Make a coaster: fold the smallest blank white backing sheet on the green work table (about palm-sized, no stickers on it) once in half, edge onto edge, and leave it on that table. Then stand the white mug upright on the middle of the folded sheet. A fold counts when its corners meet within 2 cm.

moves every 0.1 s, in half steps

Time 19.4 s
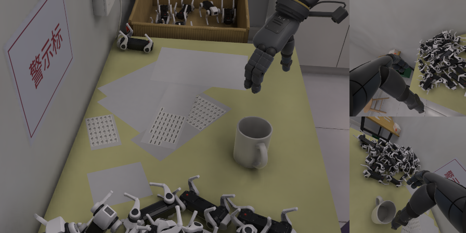C540 R546621428500600499423500436083t517489604i526592607m507592607e591594513 L569582338500600501576500565083t517511604i526408607m507408607e643551302

R502498500 L504498501
Rt500498499i500502499m500502499
Rt500492497i500508496m500508496
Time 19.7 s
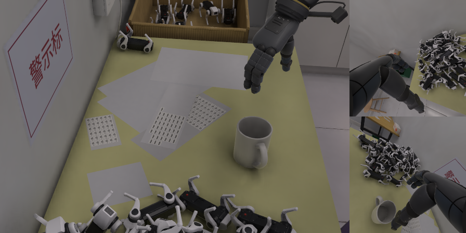C540 R546621428500600499423500436083t517488604i526593606m507593606e591594513 L569582338500600500576500565083t517511604i526408607m507408607e643551302

R504496501t498486492i500515491m500515491
Rt500483488i500518488m500518488
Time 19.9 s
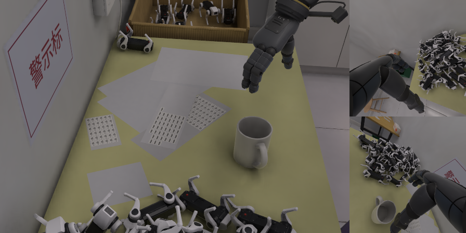C540 R546621428500600499423500436083t516479600i526602601m507602601e591594513 L569582338500600500576500565083t517511604i526408607m507408607e643551302

Rt499487490i500514489m500513490
Rt499493492m500508493
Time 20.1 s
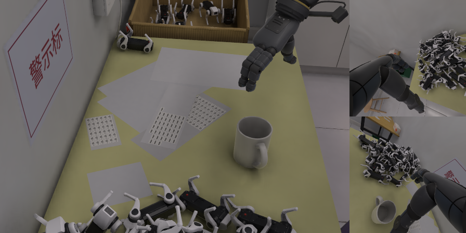C540 R546621428500600499423500436083t516472594i526610595m507610595e591594513 L569582338500600500576500565083t517511604i526408607m507408607e643551302

Rt499497496
hold
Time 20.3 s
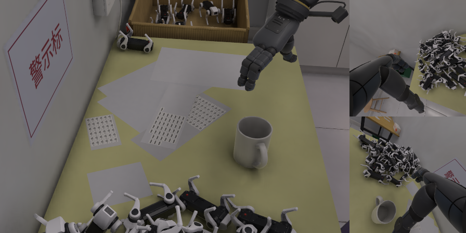C540 R546621428500600499423500436083t515470590i526613592m507613592e591594513 L569582338500600500576500565083t517511604i526408607m507408607e643551302

Rt502500500i500499501m500499501
R490498497t502506506i500488509m500488509
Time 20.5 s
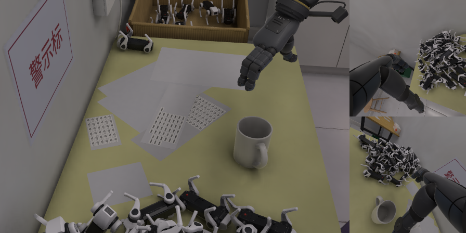C540 R546621428500600499423500436083t516470591i526612593m507612593e591594513 L569582338500600500576500565083t517511604i526408607m507408607e643551302

R471498492500504500500t501511509
R449498487500506500500i500488509m500488509
